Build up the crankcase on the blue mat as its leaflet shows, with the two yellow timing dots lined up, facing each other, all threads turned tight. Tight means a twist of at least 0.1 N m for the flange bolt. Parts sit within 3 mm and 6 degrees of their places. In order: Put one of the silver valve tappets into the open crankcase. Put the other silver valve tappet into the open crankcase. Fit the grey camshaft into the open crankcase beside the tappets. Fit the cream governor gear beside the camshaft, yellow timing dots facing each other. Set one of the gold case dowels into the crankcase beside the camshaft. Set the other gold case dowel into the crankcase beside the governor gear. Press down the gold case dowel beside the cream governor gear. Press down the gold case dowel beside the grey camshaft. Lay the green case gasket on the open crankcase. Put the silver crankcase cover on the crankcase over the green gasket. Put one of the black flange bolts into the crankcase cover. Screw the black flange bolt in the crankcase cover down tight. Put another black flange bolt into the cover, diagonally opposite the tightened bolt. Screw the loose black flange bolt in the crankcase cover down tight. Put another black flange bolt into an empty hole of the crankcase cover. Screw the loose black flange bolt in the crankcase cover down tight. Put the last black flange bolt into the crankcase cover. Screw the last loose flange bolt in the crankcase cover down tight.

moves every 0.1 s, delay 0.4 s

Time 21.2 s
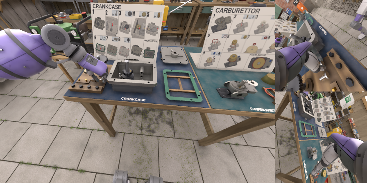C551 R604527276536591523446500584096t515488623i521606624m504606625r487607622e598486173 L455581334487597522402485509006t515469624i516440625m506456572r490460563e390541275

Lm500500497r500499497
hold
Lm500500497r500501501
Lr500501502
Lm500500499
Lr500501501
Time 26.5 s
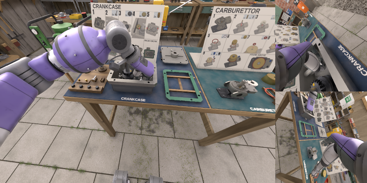C551 R604527276536591523446500584096t515488623i521606624m504606625r487607622e598486173 L506578330487596527402484508006t515469624i515439625m506456565r490461561e421545299

L501499513
L501500513
L501500510
L501499507501499499500
L500499504
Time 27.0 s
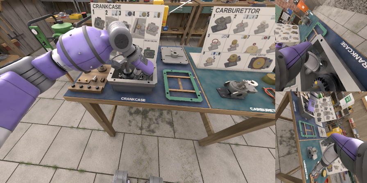C551 R604527276536591523446500584096t515488623i521606624m504606625r487607622e598486173 L506579334487595527402484507006t515469624i515439625m506456565r490461561e423545299

hold
hold
hold
Lt501494499i501505499
Lt500499500i500501500
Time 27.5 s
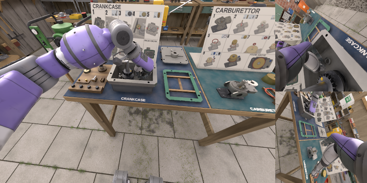C551 R604527276536591523446500584096t515488623i521606624m504606625r487607622e598486173 L507579339487595527401485507006t515469624i515439625m506456565r490461561e424545300

Lt500501500i500499500
Lt500502500i500499500
Lt500502500i500498500
Lt500503500i499497500
Lt500506500i499492500m500501503r500500502
Lt500505500m500502504r500499504
